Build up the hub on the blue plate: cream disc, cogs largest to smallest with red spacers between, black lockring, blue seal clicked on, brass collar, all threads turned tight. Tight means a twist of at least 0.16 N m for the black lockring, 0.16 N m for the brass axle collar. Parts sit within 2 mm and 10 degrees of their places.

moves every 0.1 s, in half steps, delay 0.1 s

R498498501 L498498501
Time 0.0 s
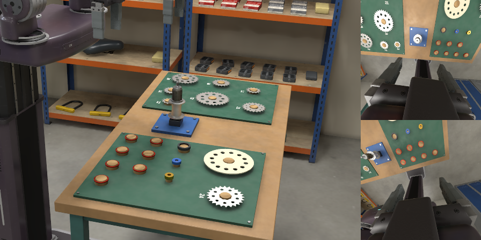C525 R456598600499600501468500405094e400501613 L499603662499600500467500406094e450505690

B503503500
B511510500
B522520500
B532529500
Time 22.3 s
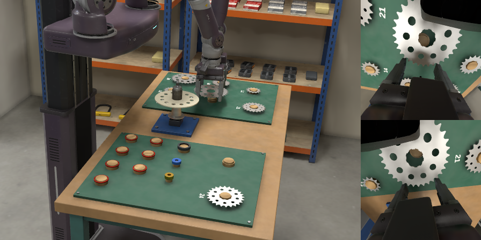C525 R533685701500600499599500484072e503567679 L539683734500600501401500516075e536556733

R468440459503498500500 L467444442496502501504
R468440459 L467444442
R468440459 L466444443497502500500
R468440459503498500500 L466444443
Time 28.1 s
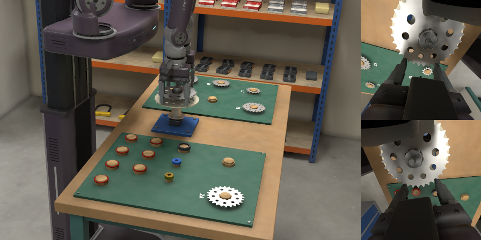C525 R502670650501600503599500486071e503542648 L507668685501600506401500513069e510541676

hold
hold
hold
hold
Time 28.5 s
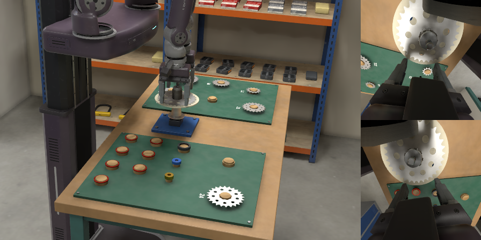C525 R502670650501600503599500486070e503542648 L507668684501600506401500513069e510541676

hold
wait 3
R499498498 L498498504
R498498494500500500518 L498498507499500498519
R495498488497500500500 L500498510493500501500
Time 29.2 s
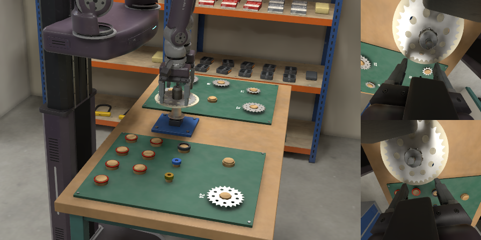C525 R502670650501600503599500486070e503542648 L507668685501600506401500513073e510541677

R494498484493500501482 L500494513488500502500
R494490487 L500482516491500502500e505482540
R493484488497504500500 L504468517e496468539
R484494474500512500500 L517460536
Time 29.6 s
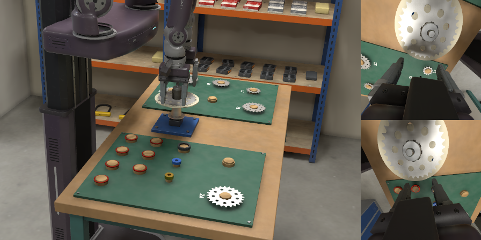C525 R502668647500600500599500485057e502541647 L508666688500600500401500513088e511540683

R476514455500520500500 L530458558
R468532436500530500500 L540458573
R463542424500536500500 L541456578
R459546417499538498500 L538460570
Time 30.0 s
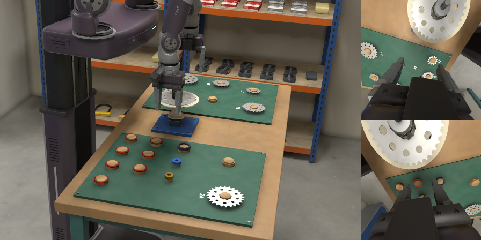C525 R497672636500600501595500468057e504544638 L514657700500600499401500513088e515531698

R455548415497538500500 L527468558
R453548415497538500500 L518478540
R457546416497536500500 L512484524
R464540428497532500500 L506492511e502494506
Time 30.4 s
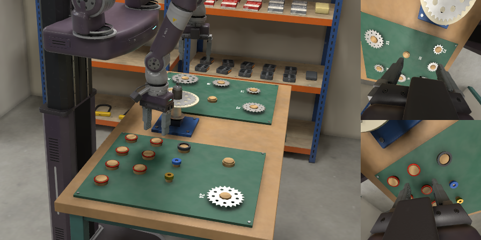C525 R488683618500600501583500444057e505556614 L520651711500600499401500513088e515524712

R471532443498528501500 Le504498499
R482524466498518501500
R490518482
R495510494499502498500
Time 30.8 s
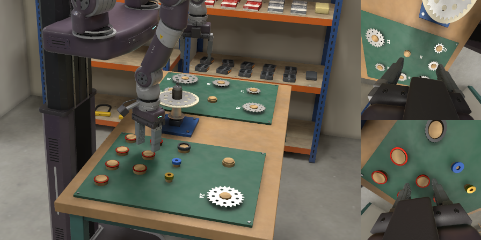C525 R483690608500600501572501431057e500564597 L521650712500600500401500513088e515523713

hold
R500500500
hold
hold
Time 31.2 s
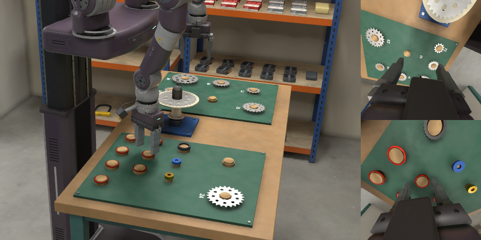C525 R483691607500600500572500431057e499566596 L521650712500600500401500513088e515523713

hold
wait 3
R500500503 L500500503
hold
hold
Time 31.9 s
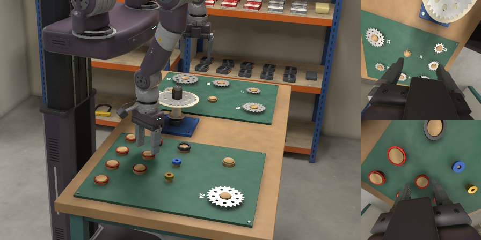C525 R483691607500600500572500431057e499566596 L521651712500600500401500513088e515523713

hold
R500508500498500501500
R503518500
R503522500
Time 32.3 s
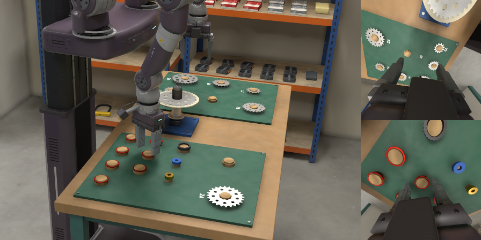C525 R483692607500600500572500431057e500567596 L521651712500600500401500513088e516523714

R503516500 L498498501
R498508501
R498502501
hold
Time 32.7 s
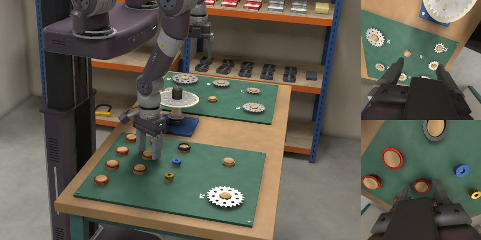C525 R484695607500600500572500431057e501570597 L521650712500600500401500513088e515523714

hold
R500498500500500500473
hold
hold
hold
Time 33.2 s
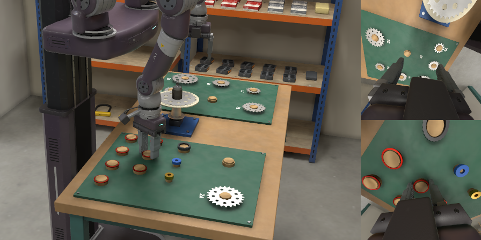C525 R484695607500600500572500431041e501570597 L521650712500600500401500513088e515523714

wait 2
R498480501
R499462506
R505450522
R512446542
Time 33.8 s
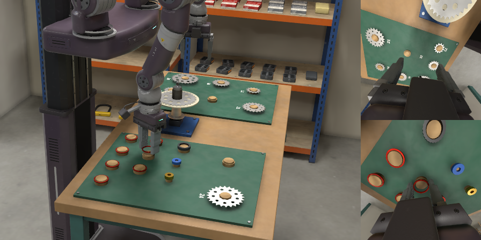C525 R485689609500600499572500431041e501564600 L521650712500600500401500513088e515523714

R521442566502500499500
R526440582
R529438591
R529438591
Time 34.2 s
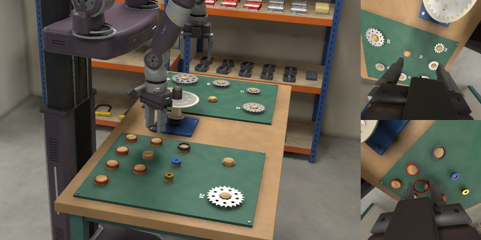C525 R490676625500600499572499430041e505550622 L521651712500600500401500513088e515523714

R527440589
R526440588
R527438586
R530438587
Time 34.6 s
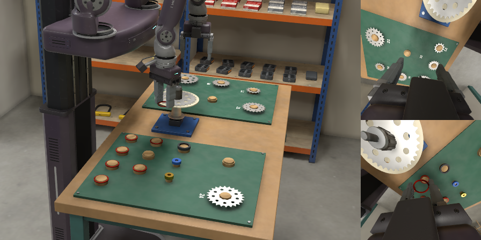C525 R495665641501600499572499430041e501539640 L521651712500600500401500513088e515523714

R530442587
R529448585
R527464579
R525484568
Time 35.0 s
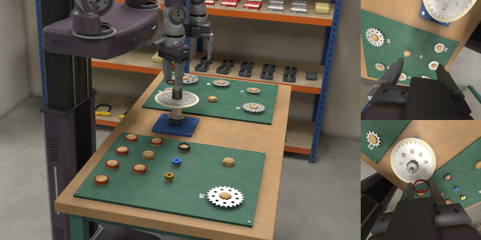C525 R502653661500600500572500430041e490526655 L521651712500600500401500513088e515523714

R517514546
R506536523
R502538509
R498528501
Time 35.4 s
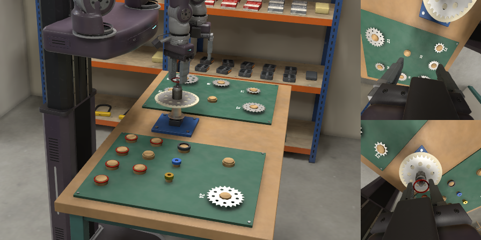C525 R505657668500600500572500431041e492530660 L521651712500600500401500513088e515523714

R497516500
hold
hold
hold
hold
